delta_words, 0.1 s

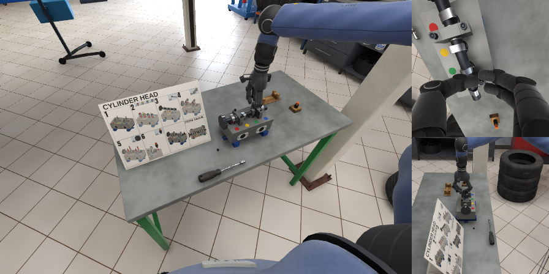R 226 568 701, 0 100 0, -10 0 99, 2, tips 0 -13 159, 15 5 157, -15 18 161. Base. Head -12 49. Camera 1540, 0 76 65, 100 0 0

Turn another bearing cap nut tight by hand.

R right 2 up 1 near 3 ccw 24 open 9t500496500i500510502m500499499 B500500500
